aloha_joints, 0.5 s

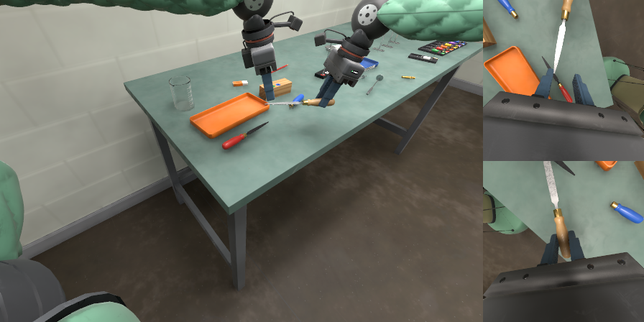R joints 113 33 -109 102 121 -68 130, 745 -23 955, -11 29 -95, 94 35 0, 20. L joints 120 47 -109 118 110 -69 -3, 674 117 996, 9 -23 -97, -94 -34 0, 38. Torso joints 508. Camera 141 25 1270, 68 21 -70, 30 -95 0
[2.095, 0.813, -1.901, 2.068, 1.912, -1.209, -0.053, 0.35, 1.977, 0.584, -1.908, 1.784, 2.117, -1.193, 2.266, 0.19, 0.508]

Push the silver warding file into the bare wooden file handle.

[2.169, 0.897, -1.875, 2.226, 1.947, -1.241, 0.031, 0.38, 1.927, 0.414, -1.860, 1.643, 2.134, -1.256, 2.087, 0.00, 0.508]
